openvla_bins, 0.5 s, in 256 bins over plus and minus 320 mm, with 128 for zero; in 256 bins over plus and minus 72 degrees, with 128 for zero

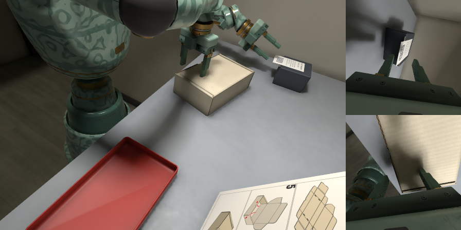R 67 -160 689, -10 72 69, 69 55 -47, 79. L 389 -253 817, 76 64 0, 43 -51 -75, 48. Base. Camera 1263, 10 -72 -69

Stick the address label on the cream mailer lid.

128 128 128 128 128 128 184 135 134 128 128 129 127 112 128 128 128
